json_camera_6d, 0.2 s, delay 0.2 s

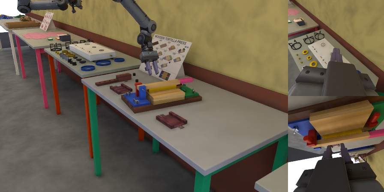R 54 -133 1466, 25 94 -24, 92 -15 37, 31. L -545 -767 2250, 23 6 97, 97 10 -24, 0. Base. Camera 1407, 0 -92 -38
{"right": {"position": [0.054, -0.133, 1.466], "rotation": [-0.312, 0.307, 0.899, 0.918, -0.148, 0.369], "gripper": 0.031}, "left": {"position": [-0.545, -0.767, 2.250], "rotation": [0.112, -0.993, 0.031, 0.966, 0.102, -0.239], "gripper": 0.000}, "base": [0.000, 0.000, 0.000]}

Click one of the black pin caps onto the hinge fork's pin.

{"right": {"position": [0.055, -0.134, 1.466], "rotation": [-0.312, 0.307, 0.899, 0.918, -0.149, 0.369], "gripper": 0.031}, "left": {"position": [-0.544, -0.768, 2.251], "rotation": [0.112, -0.993, 0.030, 0.966, 0.101, -0.239], "gripper": 0.000}, "base": [-0.032, 0.007, 0.000]}
